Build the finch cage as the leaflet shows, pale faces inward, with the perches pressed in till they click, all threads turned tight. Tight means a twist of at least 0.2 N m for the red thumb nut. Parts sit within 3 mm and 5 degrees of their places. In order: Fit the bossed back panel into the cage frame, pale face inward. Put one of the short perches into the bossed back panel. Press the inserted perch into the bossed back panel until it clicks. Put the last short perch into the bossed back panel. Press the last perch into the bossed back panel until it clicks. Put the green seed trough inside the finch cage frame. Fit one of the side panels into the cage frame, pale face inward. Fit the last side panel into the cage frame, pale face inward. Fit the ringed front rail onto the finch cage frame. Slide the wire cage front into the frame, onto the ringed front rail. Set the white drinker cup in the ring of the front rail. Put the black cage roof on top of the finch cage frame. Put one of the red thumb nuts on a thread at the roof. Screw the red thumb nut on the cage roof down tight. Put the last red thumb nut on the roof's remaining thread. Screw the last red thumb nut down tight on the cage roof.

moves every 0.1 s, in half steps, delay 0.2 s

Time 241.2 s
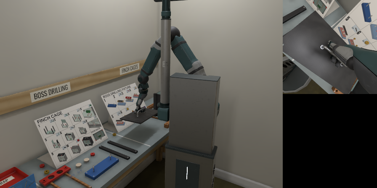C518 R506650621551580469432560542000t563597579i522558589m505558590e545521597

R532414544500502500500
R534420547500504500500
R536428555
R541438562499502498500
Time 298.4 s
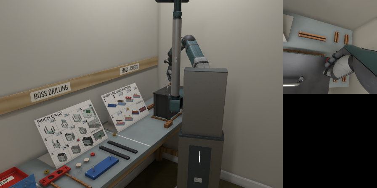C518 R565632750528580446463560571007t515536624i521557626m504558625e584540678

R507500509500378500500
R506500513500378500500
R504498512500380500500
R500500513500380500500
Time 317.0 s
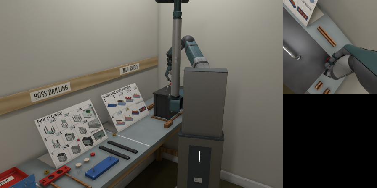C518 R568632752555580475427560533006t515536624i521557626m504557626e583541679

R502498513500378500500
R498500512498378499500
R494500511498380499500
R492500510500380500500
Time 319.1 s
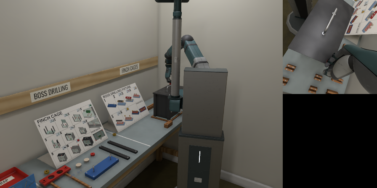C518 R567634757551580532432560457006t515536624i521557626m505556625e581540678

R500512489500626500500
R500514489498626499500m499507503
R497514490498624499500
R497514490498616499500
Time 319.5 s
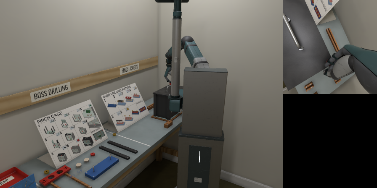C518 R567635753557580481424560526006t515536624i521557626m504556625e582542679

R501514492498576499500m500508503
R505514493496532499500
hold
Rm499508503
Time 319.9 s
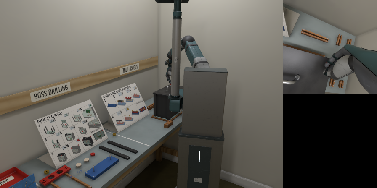C518 R565635751528581448462559571006t515536624i521557626m504556625e583541679

R505512493t500494500i500506500m499515503
R505498493t500483500i500518500m499530501
R504484495498500499500t500483500i500518500m500532500
R500480500514492503500i500513500m500531500
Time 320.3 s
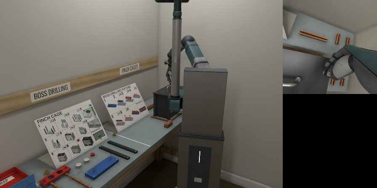C518 R565634750527581447464559572011t515533624i521560626m504558625e584541679

R494488504532482505500i500506500m500521499
R492496504552470508500i500502500
R493504502566464507500m500505500
R493508502564466504500m500490501
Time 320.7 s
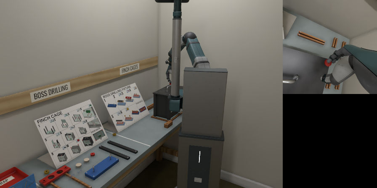C518 R565631751528589463456546577050t515518624i521576626m504590624e585534674

R493514502555474501500i500499500m500485501
R495524502534484500500m500486501
R497532501515494501500
R500534500
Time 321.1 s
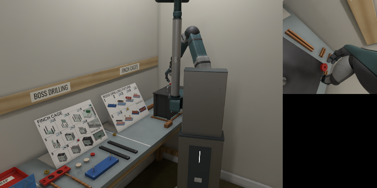C518 R563634753529595510437512577046t515518624i521576626m504581625e586524663

R501532498500500500500
R500520500
hold
hold
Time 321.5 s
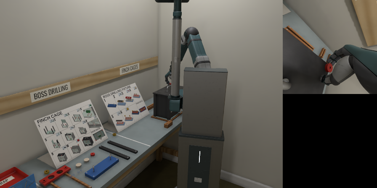C518 R563640753529595513436509576044t515517624i521576626m504576626e586526665

R497506503502500501500
R495504507506498502500
R494504506
hold
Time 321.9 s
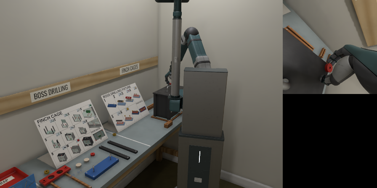C518 R563640754529595514436509576045t515516624i521576626m504576626e585526665

R497504501t501503500
Rt501504500
Rt501506500i500493500m500494500
Rt501512500i500487500m500488500
Rt501512500i500487500m500487500
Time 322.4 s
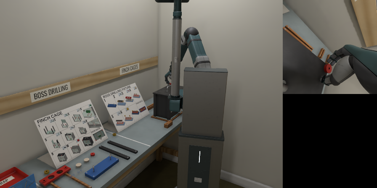C518 R563640754529594515436507576045t514516624i521576626m504576626e585526665

Rt501513500i500493500m500489500
Rt502513500i500499499
Rt502507498i500492497m500498498
Ri500491498m500499498
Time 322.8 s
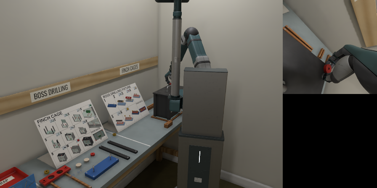C518 R563639755529594516436507576025t513525625i521566627m504563626e585526665

R498506499t503510497i500487498m500494498
Ri499487498
Rt503511498
Rt503512498i499488497
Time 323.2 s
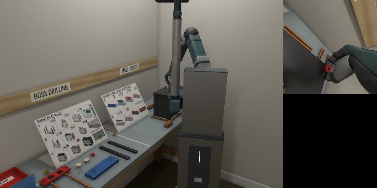C518 R562640755529594516436507576019t513527624i522563626m504561625e585526665

R501506496497502501500t503514497i499488496
R503504497495514509500t503515496i499487496m501496498
R504504499494526517500t503516496m501495498
R504502499494532521500t504516495i500486495
R504502499494536523500t506517495m500494498
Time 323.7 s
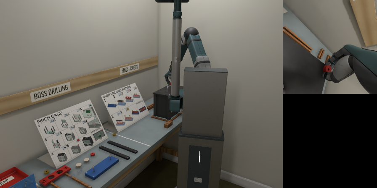C518 R562640755527595514438506579018t512528624i521562626m504560625e585526665

R504502501493538525500t507518495i499485495
R504500499493536525500t509519495m500493497
R504500499494534523500i498485495
R504500499493528519500t511520494i498485494m500492497
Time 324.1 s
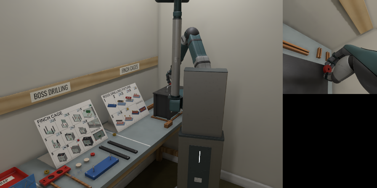C518 R562639755513599505459500591017t509528624i522560626m504561625e586526665

R503500499496518511500t513521494i498484494m500491497
Ri498485494
Rm501492497
Rt514519495i499486495
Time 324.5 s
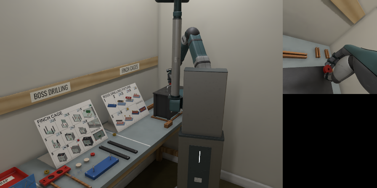C518 R562639755501600500476500597016t508529623i522560626m504561625e587526665

R501502498499504502500t514518495
R503500499498516510500t515517495i499487495m500493497
R503500499495528519500
R504500499494532521500
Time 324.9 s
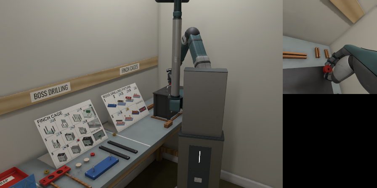C518 R562639755500600500477500597017t508528624i522560626m504561625e587526665

R504500499495528519500t515519495i498486494m500492497
R503500499498518512500t515520494i498485494
hold
R501500498499504502500t515522493i498483493m501491497
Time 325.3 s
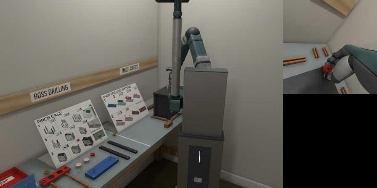C518 R563639755487599498496501600017t510529624i522560626m504561625e588526665

hold
Rt512517496i499487496m501494498
Rt504506499i500496499m500498499
Rt500499500i500501500m500501500
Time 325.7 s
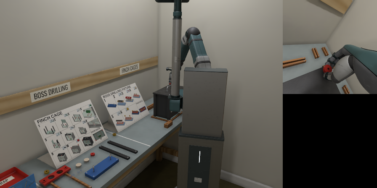C518 R563639755485599498499501600017t510529624i522561626m504561625e588526665

Rt500496500i500503500m499503500
Rt501494500i500505499m500504500
Rt504488500i499515498m500513499
Rt506487501i499512499
Rt506489501i499507500m501507500
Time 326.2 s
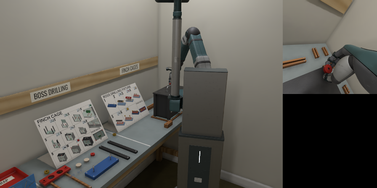C518 R563639755485599498499502600026t510524624i522565626m503565625e588526665

Rt504496500
Ri500499500
Rt500503500m500499500
Rt499506500i500499500
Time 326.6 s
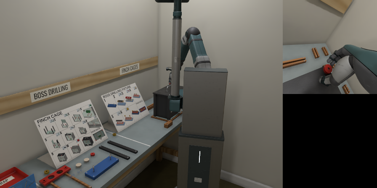C518 R563639755485599498499502600046t516514624i521575625m504575625e588526665

hold
R500500500501498498500t499504500
R498500499503486491500t499503500
R496498499505472481500
R496498499506462472500
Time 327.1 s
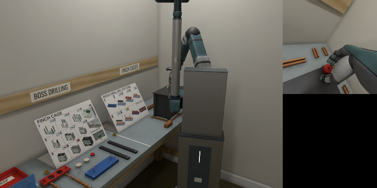C518 R563639755486599498498501600040t516519624i521574625m504574625e588526665

R494500498507454469500
R494500498507452469500t500499500
R495500496507454469500
R495500496508460473500
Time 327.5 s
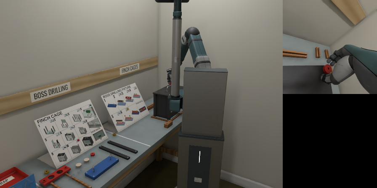C518 R563639755506600502469500595039t515520624i521574625m504574625e587526665

R497500497505470481500
R499500497502484488500
hold
hold
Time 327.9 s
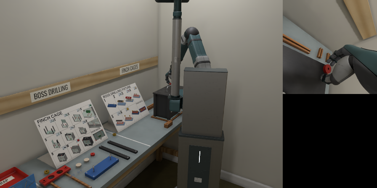C518 R562639755522597510446504584040t515519624i521574625m504574625e586526665

hold
Rt500512500i500488500m500488500
hold
Rt500511500i500488500m500488500
Rt500504500i500499500m500498500
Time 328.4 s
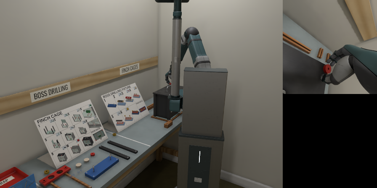C518 R562639754523597510445504583035t515522624i521572626m504572625e586526665

R500500500500500500500t501507498i499493498m500498499
Rt503524491i499483493m500492496
Rt505536483i499474489m501487494
Rt505536483i499475489m501487494
Rt504536483i496476490m501486494
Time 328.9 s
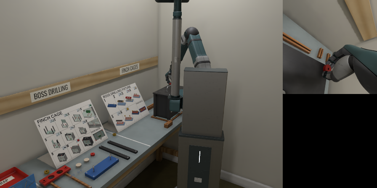C518 R562639755523597510445504583019t515530624i521564626m504564625e586526665

R500500500i492480491
Rt503533485i491483493m500488495
Rt503530487i491485493m500489495
Rt503526490i491486495m501490496
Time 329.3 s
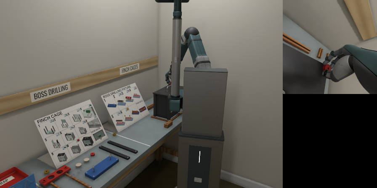C518 R563639755522597510445504584014t516531624i530558624m504562625e586526665

R501500503498508506500t503521492i494488495m502492496
R505500504496522516500t504520493i496488496
R507498505494534523500t505519493i498490496
R509498505492542527500t506521493i498489496
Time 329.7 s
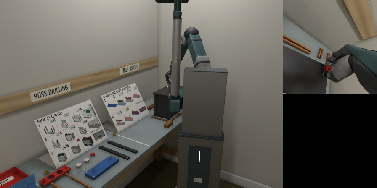C518 R562639754520598508449503586016t513530624i522560625m504564626e586526665

R511498506494542528500t507524491i498487495m500489496
R509498503495538526500t507528489i498484494m500488495
R508498503496528518500t508530488i499483493m501487495
R506498502497514509500
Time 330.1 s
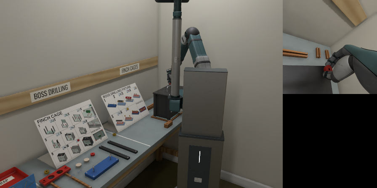C518 R562639755502600501474500597017t513530624i521560625m504564625e587526665

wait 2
Rt507523492i498488495m500490496
Rt502508498i499496499m500497499
Rt500499500i500501500m500501500
Rt500497500i500503500m500503500
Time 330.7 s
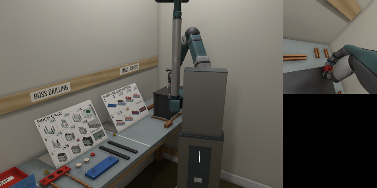C518 R562639755496600499483500599017t513530624i522559625m505564625e587526665

R504500499t500495500i500505500m500505500
Rt502490500i500514500m500511500
Ri499515499m500507500
Rt502495500i499510499
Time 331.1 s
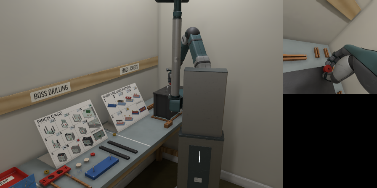C518 R563639755496600499484500599026t512526624i522564625m505569625e587526665

Ri499502500
Ri499498501
Rm499500500
hold
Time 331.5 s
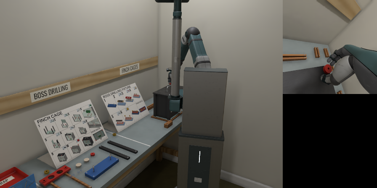C518 R563639755496600499484500599041t514519624i521575625m505575625e588526665

Rt501501500
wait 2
R498500499504484489500
R496500499506466477500
R494502498507452469500
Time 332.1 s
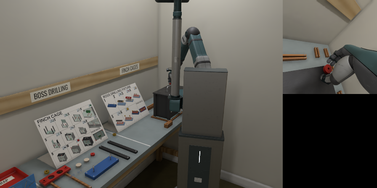C518 R563639755497600499482500598040t515520624i521574626m504575625e588526665

R494502498508448465500
R495502496509454469500
R497502497506464477500
R499502497503480486500
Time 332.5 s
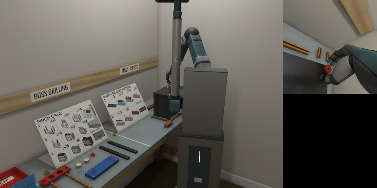C518 R563639755519598508451502587040t515520624i521574626m504575625e586526665

hold
hold
R500500500500500500500
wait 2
Rt500505500i500493500m500494500
Rt500511500i500487500m500488500
Rt500511500i500487500m500488500
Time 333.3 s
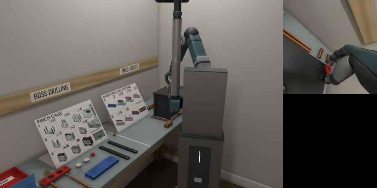C518 R563639755526596513440505580040t515520624i521574626m504575625e586526665

Rt500510500i500493500m500495500
Rt500498500i500499499m500495500
Rt502515495i500487495m501495498
Rt504530487i499476490m501490495
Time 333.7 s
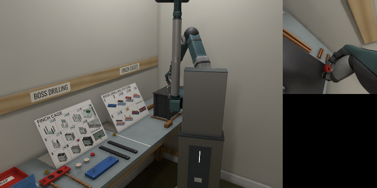C518 R563639755526596513440505580021t515527625i521564626m504563625e586526665

Rt505540481i498471487m501488494
Rt505541480i498471487m500488494
Rt505541479i497470486m500487494
Rt505539481i497471487
Rt505536483i497473488m501488495
Rt504533486i498475490m501490496
